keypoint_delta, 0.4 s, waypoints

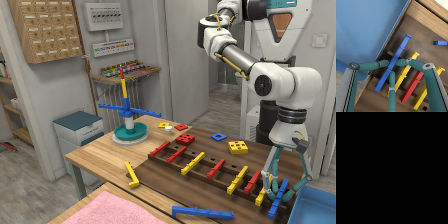R 258 449 479, -10 99 -13, -79 0 61, 22, tips 0 -15 200, 14 8 200, -17 10 200. Base. Camera 1339, -3 38 93, 100 7 0

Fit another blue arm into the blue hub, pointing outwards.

R500500500494500504505500495t500504499i497498499m503498499 B500500500
